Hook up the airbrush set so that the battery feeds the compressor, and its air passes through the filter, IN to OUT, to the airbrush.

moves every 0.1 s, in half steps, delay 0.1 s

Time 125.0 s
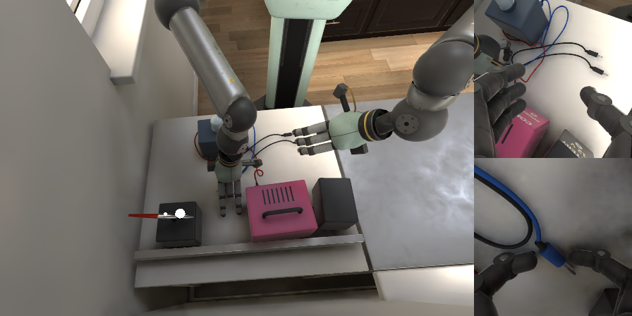C562 R480678322484598492518495402030t500475629i523601630m500523630r477599632e462576388 L539629332448577537580529552060t500540645i523462646m500462647r477462647e622563369

Rm500496500
Rt500503500m500496500
Rt500503500m500496500
Rt500503500m500496500
Rt500504500m500496500
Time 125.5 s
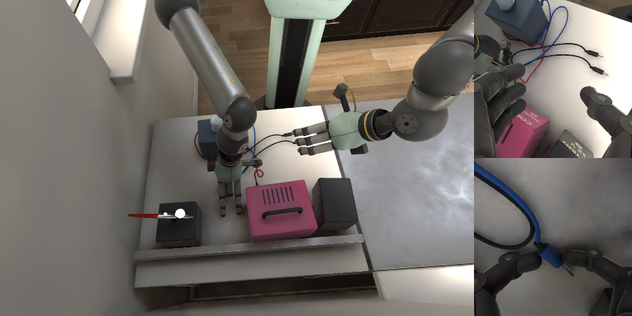C562 R480678322484598492518495402019t500480629i523601630m500516630r477599632e462576388 L539629332448577537580529552060t500540645i523462646m500462647r477462647e622563369

Rt500504500m500495500
Rt500501499i500501499m500497498r500503497
Rt500504497i500498501m500492495r500501499
Rt500507495i500495504m500487491r500497502
Rt500508495i500493505r500495504
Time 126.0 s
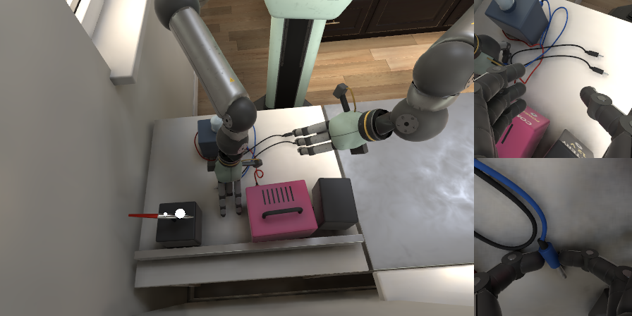C562 R480678322484598492518495402012t500483628i523600631m500512629r477598633e462576388 L539629332448577537580529552060t500540645i523462646m500462647r477462647e621563369

Rt500509496i500493505m500487494r500495504
R501500503500498500500i500494505r500497502
R498498503i500495504r500498501
R497484505502498501500t500509497i500495503m500485492r500498501
R487466506501492503500r500496502
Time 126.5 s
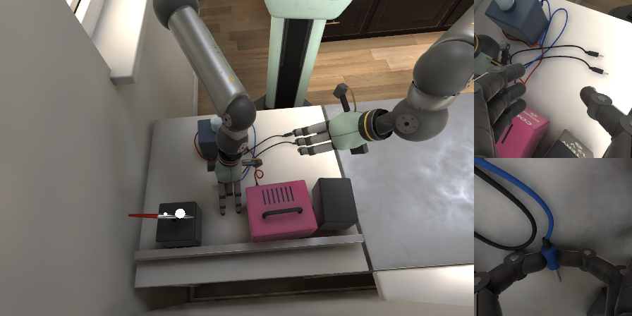C562 R480678321484598491519494402008t500485627i523594636m500511630r477590639e461576388 L539629332448577537580529552060t500540645i523462646m500462647r477462647e622563369

R464456503499474504500t500509496i500497502r500495503
R441456502499460504500i500495503r500495503
R432468500499448504500i500494503m500484490r500495503
R436480498499442504500i500496502e454476529
R446488498498440503500i500497502e462480525
